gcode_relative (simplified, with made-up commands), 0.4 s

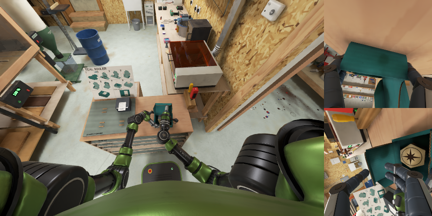R 500 -71 1065, 78 -13 -61, -58 20 -79, 35, tips 0 -28 145, 12 23 146, -12 23 146. L 513 4 910, 1 -71 -71, 99 8 -7, 120, tips 0 68 146, 12 -68 146, -12 -70 146. Base. Camera 100 -7 1761, 52 -5 -85, -9 -100 0

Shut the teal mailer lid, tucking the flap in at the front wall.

T1 G91 G1 X6.1 Y2.3 Z21.8 A1.5 B13.7 C0.7 S32.2
T1 M100 (thumb) 0.0 1.0 0.0
T2 G91 G1 X0.4 Y0.2 Z-0.2 A0.0 B0.0 C0.0 S104.7
